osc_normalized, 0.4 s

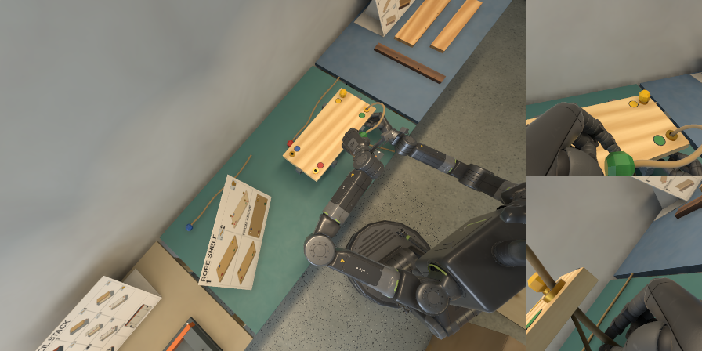R 648 -146 948, 72 68 -11, 69 -72 0, 0, tips 15 36 125, 16 56 126, 7 43 74, -10 40 66, -22 39 59. L 533 3 1151, 12 -63 -76, -98 -17 -1, 14, tips 16 -27 124, 16 -65 125, 7 -45 62, -10 -43 56, -22 -42 51. Base. Camera 274 475 2162, 33 -8 -94, -56 -82 -13

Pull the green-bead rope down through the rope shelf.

[-0.270, -0.331, -0.018, -0.045, 0.087, -0.091, 0.99, 0.003, 0.059, -0.022, 0.009, -0.060, -0.026, 0.000, 0.000, -0.010, 0.000, 0.000, -0.008, 0.003, 0.003, -0.006, 0.189, -0.259, -0.008, 0.050, 0.012, 0.071, 0.99, 0.000, 0.000, 0.000, 0.000, 0.000, 0.000, 0.000, 0.000, 0.000, 0.000, 0.000, 0.000, 0.000, 0.000, 0.000, 0.000, 0.000, 0.000]
